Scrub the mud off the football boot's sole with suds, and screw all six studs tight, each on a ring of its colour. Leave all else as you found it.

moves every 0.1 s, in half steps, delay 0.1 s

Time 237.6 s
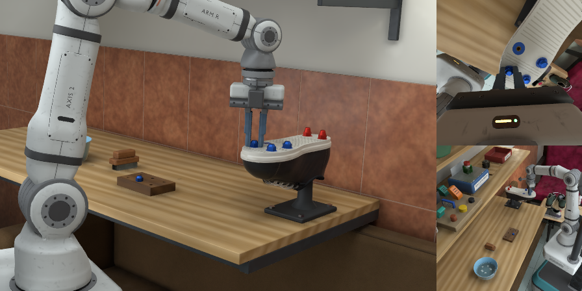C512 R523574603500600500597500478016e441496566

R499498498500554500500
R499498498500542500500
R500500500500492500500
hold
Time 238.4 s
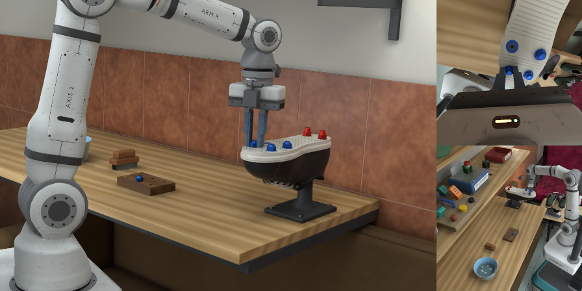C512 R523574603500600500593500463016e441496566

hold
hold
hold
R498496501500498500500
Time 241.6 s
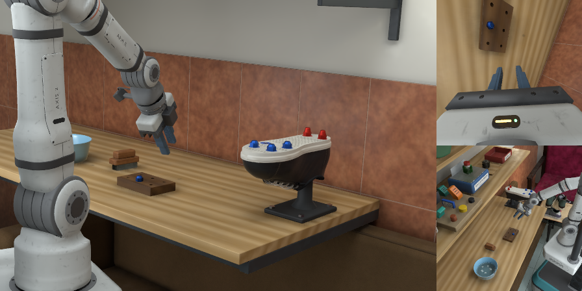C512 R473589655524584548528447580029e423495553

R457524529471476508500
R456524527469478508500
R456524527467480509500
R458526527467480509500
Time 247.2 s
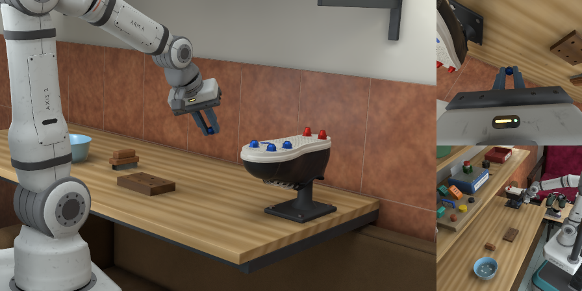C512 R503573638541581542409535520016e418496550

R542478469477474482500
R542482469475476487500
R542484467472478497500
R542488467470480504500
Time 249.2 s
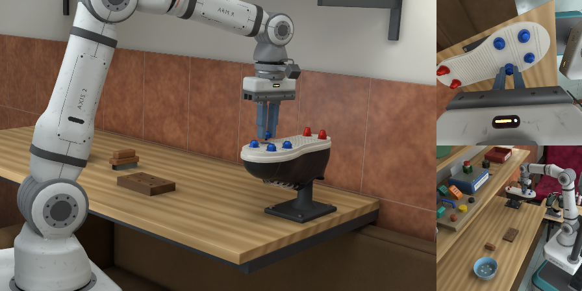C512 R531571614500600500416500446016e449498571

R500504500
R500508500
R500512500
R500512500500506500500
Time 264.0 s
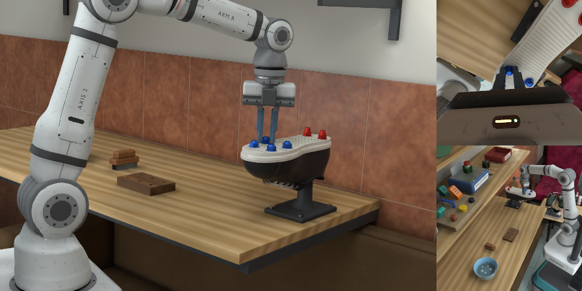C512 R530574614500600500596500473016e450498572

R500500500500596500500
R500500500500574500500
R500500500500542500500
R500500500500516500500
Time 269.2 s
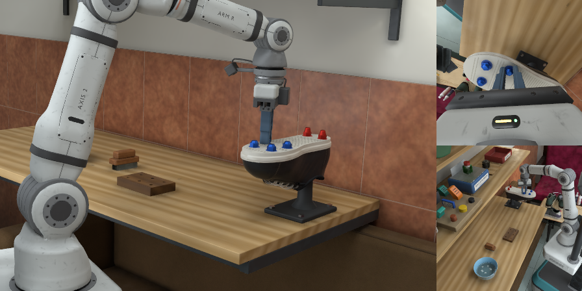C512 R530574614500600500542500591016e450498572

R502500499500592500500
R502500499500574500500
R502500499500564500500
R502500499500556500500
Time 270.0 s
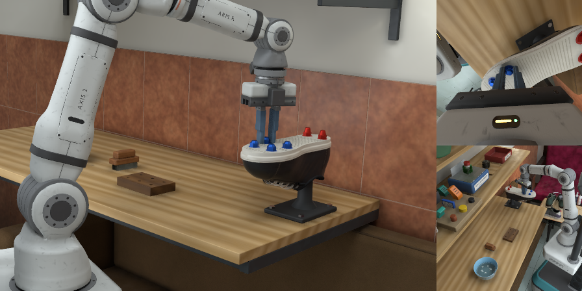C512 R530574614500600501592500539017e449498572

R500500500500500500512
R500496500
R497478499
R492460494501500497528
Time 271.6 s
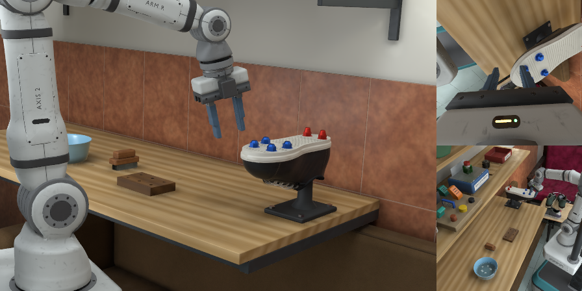C512 R510568603522597513589474538045e415496554

hold
hold
hold
hold
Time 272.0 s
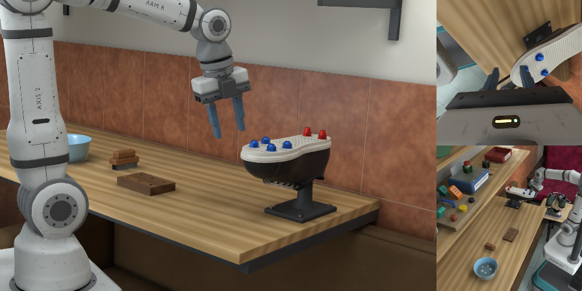C512 R510568603522597513589474538045e416496554

hold
hold
hold
hold
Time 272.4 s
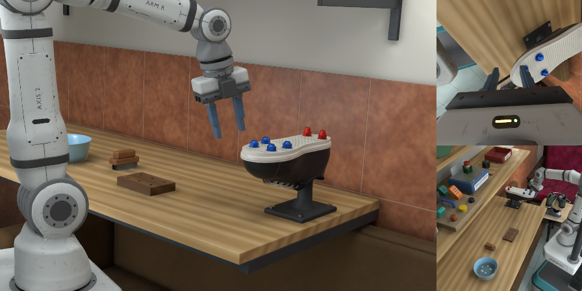C512 R510568603522597513589474538045e416496554

hold
hold
hold
hold
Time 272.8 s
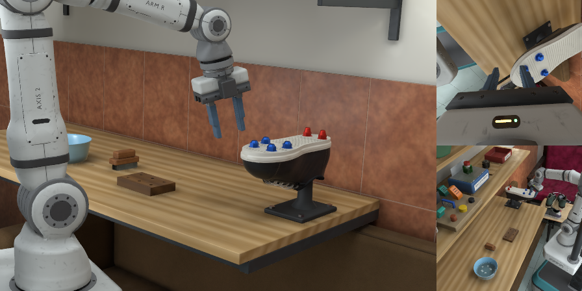C512 R510568603522597513589474538045e416496554

done
